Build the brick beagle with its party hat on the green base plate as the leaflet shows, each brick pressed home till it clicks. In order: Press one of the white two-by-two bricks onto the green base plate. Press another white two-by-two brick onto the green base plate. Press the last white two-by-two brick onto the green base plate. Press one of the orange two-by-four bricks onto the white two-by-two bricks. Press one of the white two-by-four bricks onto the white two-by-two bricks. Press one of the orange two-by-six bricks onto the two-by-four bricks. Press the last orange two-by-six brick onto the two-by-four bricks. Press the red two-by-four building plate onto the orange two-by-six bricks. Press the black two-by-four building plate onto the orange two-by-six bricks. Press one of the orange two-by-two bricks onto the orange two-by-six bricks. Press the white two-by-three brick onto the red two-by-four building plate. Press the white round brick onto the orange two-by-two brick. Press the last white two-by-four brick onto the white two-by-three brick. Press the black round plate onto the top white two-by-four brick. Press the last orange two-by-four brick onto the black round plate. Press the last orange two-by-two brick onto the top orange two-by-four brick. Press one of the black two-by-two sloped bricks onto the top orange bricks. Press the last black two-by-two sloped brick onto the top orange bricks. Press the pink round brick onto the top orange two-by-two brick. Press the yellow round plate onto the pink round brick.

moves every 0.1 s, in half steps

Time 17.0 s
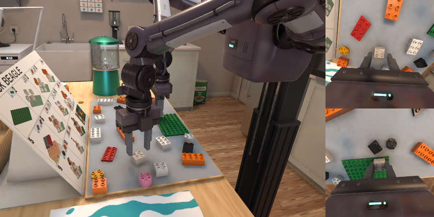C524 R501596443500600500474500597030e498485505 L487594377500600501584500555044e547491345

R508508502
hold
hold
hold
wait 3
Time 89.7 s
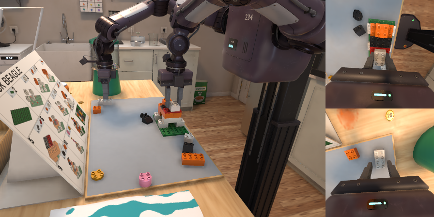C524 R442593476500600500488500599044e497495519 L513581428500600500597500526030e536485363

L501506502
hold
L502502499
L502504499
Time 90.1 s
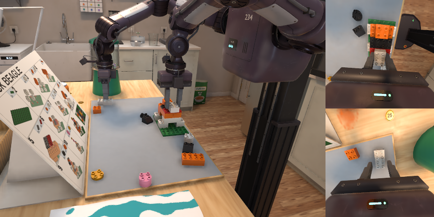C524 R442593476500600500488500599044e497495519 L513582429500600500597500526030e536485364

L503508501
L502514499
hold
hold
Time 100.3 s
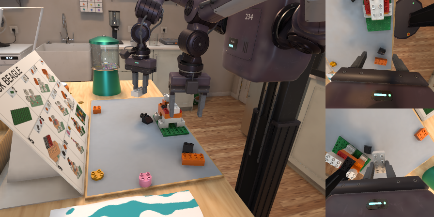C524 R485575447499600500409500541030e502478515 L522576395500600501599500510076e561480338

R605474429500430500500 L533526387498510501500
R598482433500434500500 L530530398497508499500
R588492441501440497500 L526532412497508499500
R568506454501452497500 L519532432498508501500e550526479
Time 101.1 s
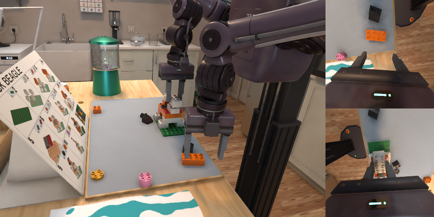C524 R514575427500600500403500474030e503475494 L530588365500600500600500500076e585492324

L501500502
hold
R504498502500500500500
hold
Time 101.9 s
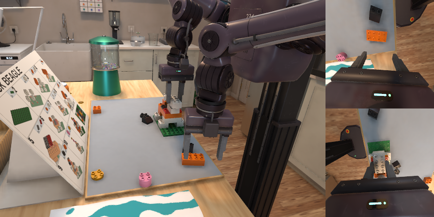C524 R513576427500600500403500474030e503475494 L530588365500600500600500501076e584492324

hold
L503498501
hold
hold
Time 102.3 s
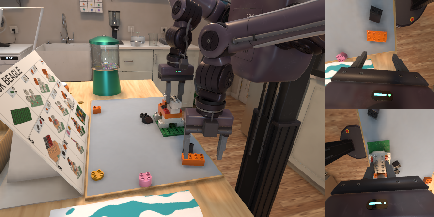C524 R513576427500600500403500474030e503475494 L530588365500600500600500501076e584492324

hold
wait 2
R502502503
R504504502500498500500
R504506502
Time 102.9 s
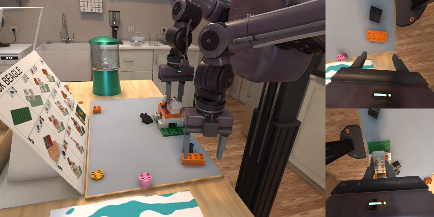C524 R513576427500600500403500474030e503475494 L530588365500600500600500501076e584492324

R502504503
R502504503
R502504503
R502510503
R502518503
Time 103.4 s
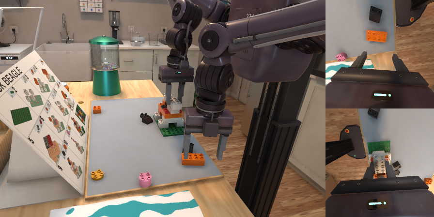C524 R514577427500600500404500474030e503476494 L530588365500600500600500501076e584492324

R502518503
hold
hold
R502506503
R502500503500500500514
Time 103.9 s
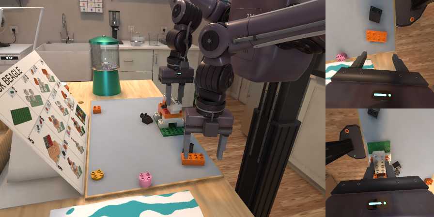C524 R514578427500600500404500474030e503476494 L530588365500600500600500501076e584492325

R502498503
hold
hold
hold
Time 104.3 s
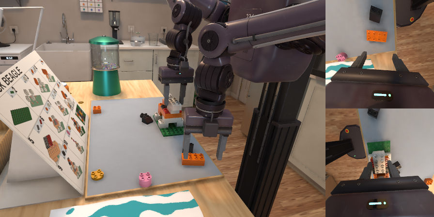C524 R514578427500600500404500474044e503476494 L530588365500600500600500501076e584492324

hold
R502496503
R500478504
R493460508500504500500
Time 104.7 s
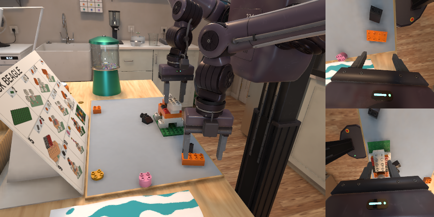C524 R513574427500600500403500474044e503475494 L530588365500600500600500501076e584492324

R460458534500516500500
R424470561500528500500 L502498503
R405502575499534498500e497506571
R406532574499532498500
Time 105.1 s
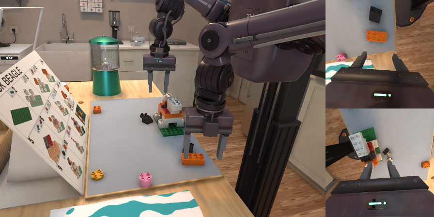C524 R496572440501600500400501495044e503473508 L530588365500600500600500501076e584492325

R426562560500526500500
R449578543501520502500
R472578523501512502500
R490566510
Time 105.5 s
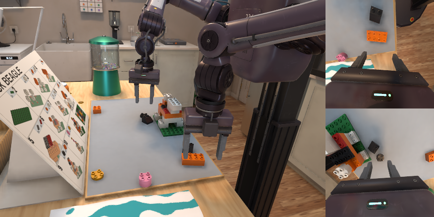C524 R486586448501600500400501507044e500482513 L530588365500600500600500501076e585492324

R500546504
R502526503
R503510501
R503502501
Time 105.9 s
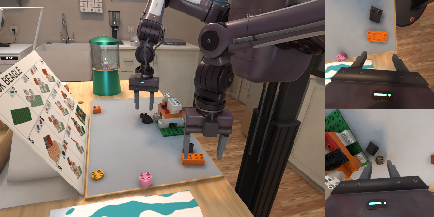C524 R486593448500600500400500507044e498486511 L530588365500600500600500501076e585492324

hold
hold
R501518502500502500500
R501538502500504500500
R501536502
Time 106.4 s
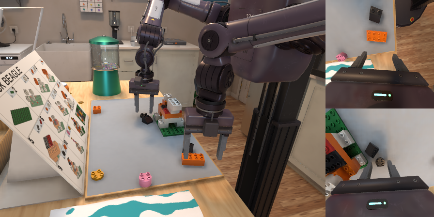C524 R486598448500600500400500509044e497489510 L530588365500600500600500501076e584492324

R501524502
R501514502
R501506502498500501460
R501502502498500501460
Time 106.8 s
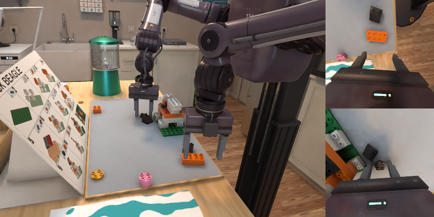C524 R486601447500600500400500509044e497491509 L530588365500600500600500501076e585492324

R504500502500500500460
hold
R501498502500500500462
hold
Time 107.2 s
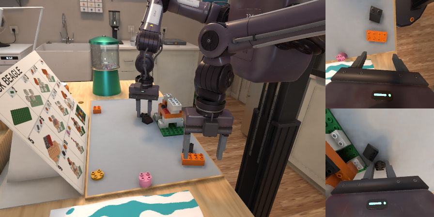C524 R486602447500600500400500509030e497491509 L530588365500600500600500501076e585492324

R501496502
R502480503
R504458502e507472505
R510428497500498500500
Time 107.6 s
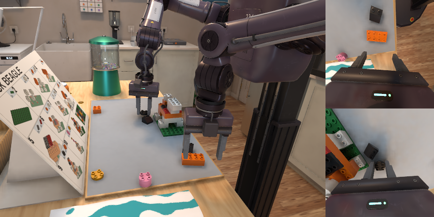C524 R486599447500600500400500509030e498488510 L530588365500600500600500501076e584492324

R520406486500494500500
R540404468500488500500
R557414451500480500500
R569428440502476499500
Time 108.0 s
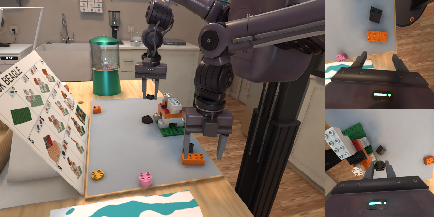C524 R494577440499600499400499500030e501478509 L530588365500600500600500501076e584492324

R575444434502474499500
R574462435500474500500
R569478443499476498500e515482441
R555498455499480498500
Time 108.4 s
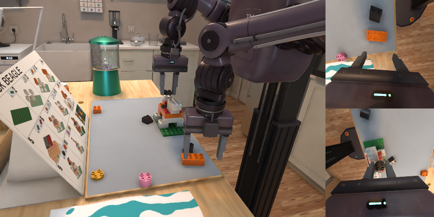C524 R509568426500600500402500481030e505472496 L530588365500600500600500501076e584492324

R541514467500486500500
R524520482498492501500
R510516494
R504508502
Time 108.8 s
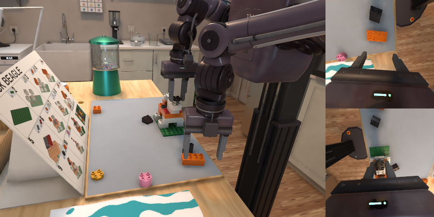C524 R515572421500600500404500474030e505473489 L530588365500600500600500501076e584492325

R502502503
hold
hold
hold
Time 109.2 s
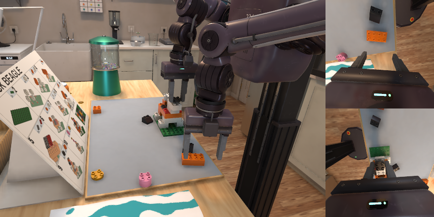C524 R515572421500600500404500474030e505473489 L530588365500600500600500501076e584492325

hold
hold
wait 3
R501504502
R501508502
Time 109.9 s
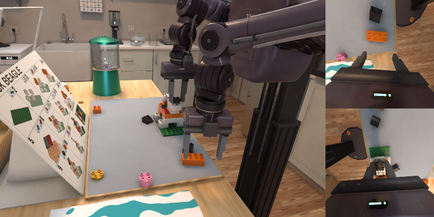C524 R515573421500600500404500474030e505474489 L530588365500600500600500501076e584492325

R501506502
R501504502
hold
R502504503
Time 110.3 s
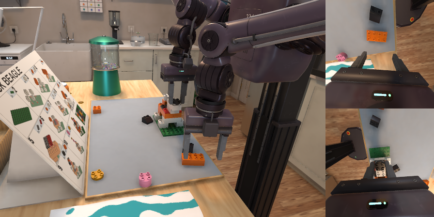C524 R515574421500600500404500474030e505474489 L530588365500600500600500501076e584492325

R501506506
R500510509
hold
R500508509502498499500
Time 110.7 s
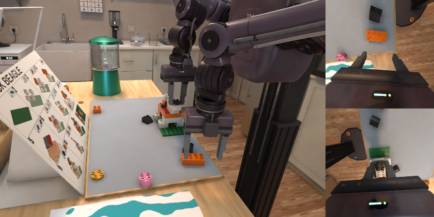C524 R515575421500600499403499474030e504475489 L530588365500600500600500501076e584492325

hold
hold
R501502506
R502498503502500499514
hold
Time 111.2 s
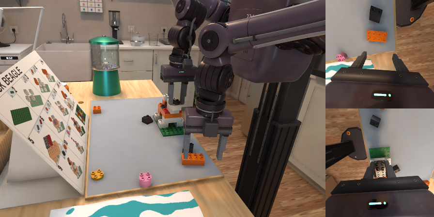C524 R515575421500600500404500474030e504475489 L530588365500600500600500501076e584492325

hold
hold
R501496502
R501482502
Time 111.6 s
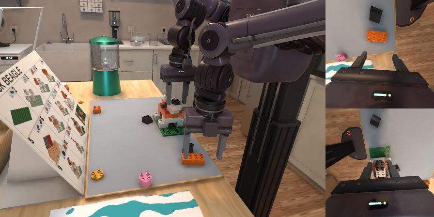C524 R515574421501600500404501474044e505475489 L530588365500600500600500501076e584492325

R502470503
R502478503
hold
R501498502
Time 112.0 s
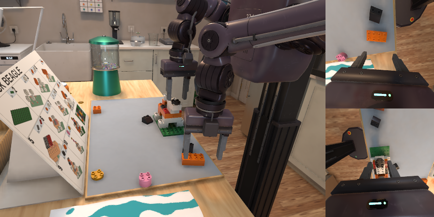C524 R515570421500600500404500473044e505473490 L530588365500600500600500501076e584492325

R501498502500500500460
R502498503498500501460
R502500503498500501460
hold
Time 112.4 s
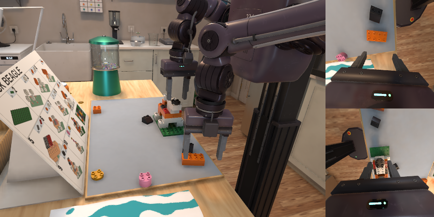C524 R515570421500600499404500473044e505473490 L530588365500600500600500501076e584492325

hold
R502498503500500500469
hold
hold
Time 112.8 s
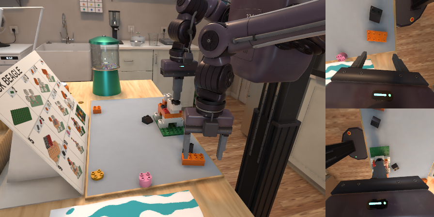C524 R515570421500600500404500473000e505473490 L530588365500600500600500501076e584492325

hold
R501504506503500501500
R500508509
R500510509
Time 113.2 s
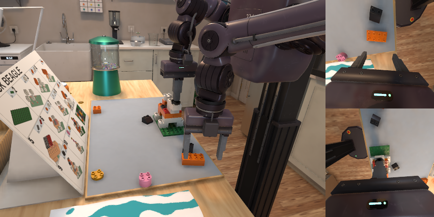C524 R515571422500600501404500473000e505473490 L530588365500600500600500501076e584492325

R500510509
R500510509
R500512509
hold
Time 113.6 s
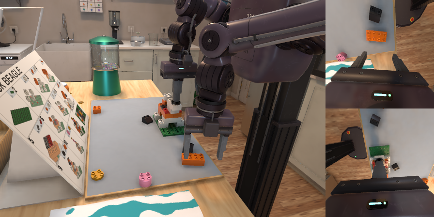C524 R515572422500600500404500473000e505473490 L530588365500600500600500501076e584492325

hold
R491492512502506499500 L496494521
R472478516500516500540 L490492540
R439478526496536500540 L489506554
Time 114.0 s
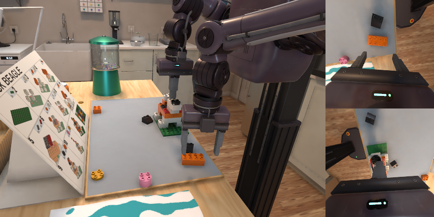C524 R510569424500600500402500482000e505473493 L528588370500600500600500501076e580490326

R412490539493554499540 L489522557
R398506547491562500540 L492526539
R391516548489564501528 L496520518
R392520545490564503500 L501510506
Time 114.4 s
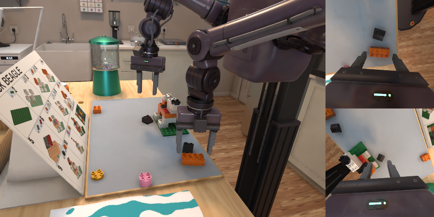C524 R486571434498600493405501530044e501478507 L526593378500600499600500501076e571491329

R393524547491564505500e491526537
R393528547492562507500
R393530547492562507500
R391536548494562506500 L501500502
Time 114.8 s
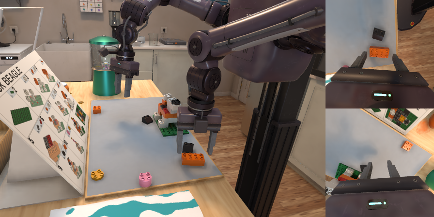C524 R462578443491599490429500571044e499484514 L527593377500600500600500501076e571491329

R394540549495560507500
R407540543495554507500
R420538537498548508500
R438536528498536508500
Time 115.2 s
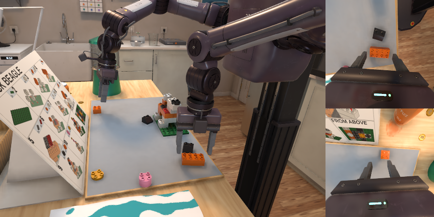C524 R442587452483598493462500593044e497492514 L526593378500600500600500501076e571491329

R458532519498524505500
R476526511499514503500
R491518505499508503500
R499508503
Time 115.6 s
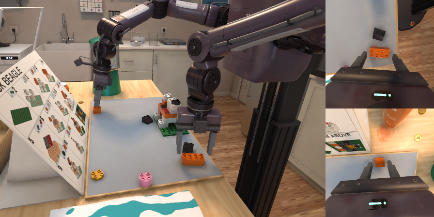C524 R437593454480598494472500596044e496497512 L527593377500600500600500501076e571491329

hold
R503498501
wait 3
R503498501
L503500501
hold
R503498501 L503498501
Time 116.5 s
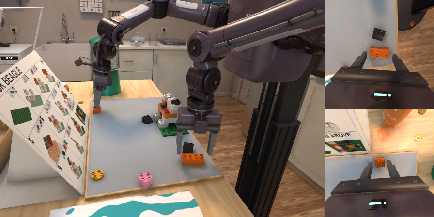C524 R437593454480598494472500596044e496497512 L527594377500600500600500501076e571491329

hold
hold
L501518502500502500500e494522497
L500536500e489536497
L502532499e490528499
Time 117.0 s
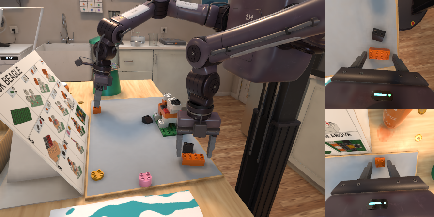C524 R437593454480598494472500596044e496497512 L527596377500600500600500500076e570495328

L503518501501500502460
L504508502501500502460
L504502502500500500460
L501498502
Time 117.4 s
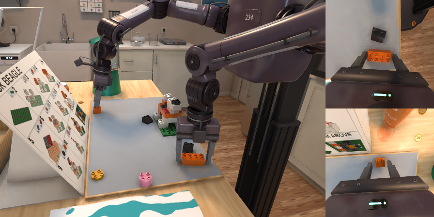C524 R437593454480598494472500596044e496497512 L527600377500600500600500500076e570497328

hold
hold
hold
L503498501500500500460
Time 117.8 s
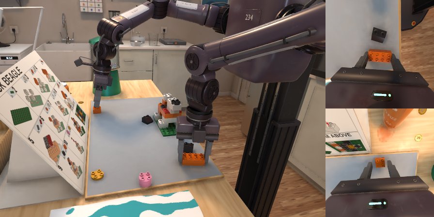C524 R437593454480598494472500596044e496497512 L526600377500600500600500500063e570497328

L502494503500500500490
L500478509500500500490
L497456520500498500490
L490430547500492500500
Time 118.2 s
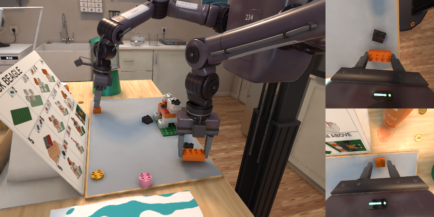C524 R437593454480598494472500596044e496497512 L526595379500600500600500500062e570495328

L482414574500488500500
L479412592500488500500e437438554
L477416601499486498500e432424571
L476424608499484498500e435428580
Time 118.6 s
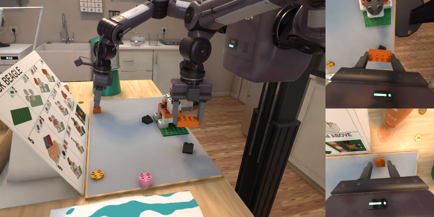C524 R437593454480598494472500596044e496497512 L521577397500600500599500510062e558482339

L475434611500484500500e444436587
L474448609501484502500e446454588
L476464603503486501500e448478582
L482494582502488499500e453500568
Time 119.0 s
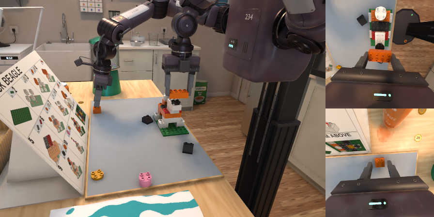C524 R437593454480598494472500596044e496497512 L515565421500600500598500522062e546472358

L487518558500490500500
L494526531
L500522509
L503512498
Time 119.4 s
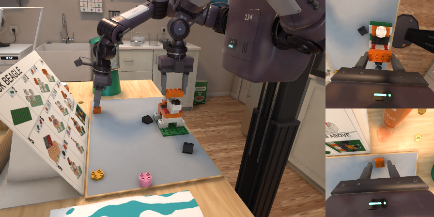C524 R437593454480598494472500596044e496497512 L513570430500600499596500526062e540474366

hold
hold
hold
hold
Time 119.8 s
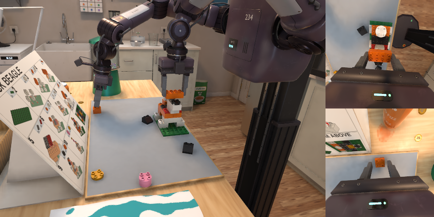C524 R437593454480598494472500596044e496497512 L513570430500600500597500526062e540475365

hold
hold
L503500498
hold
L503498498
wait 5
L502504499
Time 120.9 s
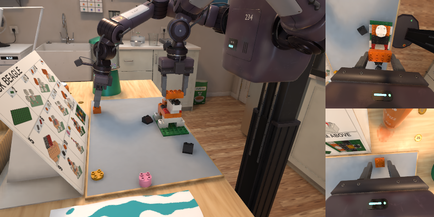C524 R437593454480598494472500596044e496497512 L513570429500600500597500526062e540474365

L500506500
L500506500
L503504501
L504502500
